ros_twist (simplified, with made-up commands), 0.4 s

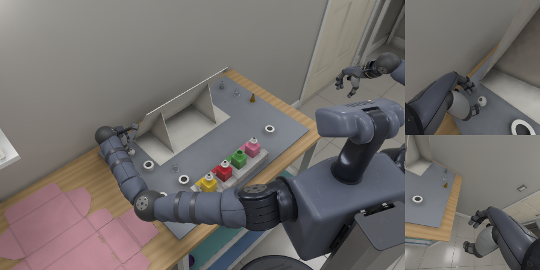R 489 -350 1112, 0 0 -100, 100 9 0, 41, tips 15 19 124, 24 75 126, 6 75 126, -10 40 66, -21 39 59. L 626 525 932, 0 -23 -97, -100 1 0, 28, tips 15 -25 124, 23 -68 125, 6 -68 125, -10 -40 66, -21 -39 60. Base. Camera -324 512 1985, 64 -21 -74, -31 -95 1

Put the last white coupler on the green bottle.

right_twist: {linear: {x: 0.000, y: 0.000, z: 0.000}, angular: {x: 0.00, y: 0.00, z: 0.00}}
right_gripper: {position: 0.041}
right_thumb: {thumb_x: 0.000, thumb_y: 0.000, thumb_z: 0.000}
right_index: {index_x: 0.000, index_y: 0.000, index_z: 0.000}
right_middle: {middle_x: 0.000, middle_y: 0.000, middle_z: 0.000}
right_ring: {ring_x: 0.000, ring_y: 0.000, ring_z: 0.000}
right_little: {little_x: 0.000, little_y: 0.000, little_z: 0.000}
left_twist: {linear: {x: 0.000, y: -0.018, z: -0.038}, angular: {x: 0.00, y: 0.00, z: 0.00}}
left_gripper: {position: 0.026}
left_thumb: {thumb_x: 0.002, thumb_y: -0.001, thumb_z: 0.000}
left_index: {index_x: 0.000, index_y: -0.002, index_z: 0.000}
left_middle: {middle_x: -0.001, middle_y: 0.001, middle_z: 0.000}
left_ring: {ring_x: 0.000, ring_y: 0.000, ring_z: 0.000}
left_little: {little_x: 0.002, little_y: 0.000, little_z: 0.000}
cmd_vel: {linear: {x: 0.000, y: 0.000}, angular: {z: 0.000}}
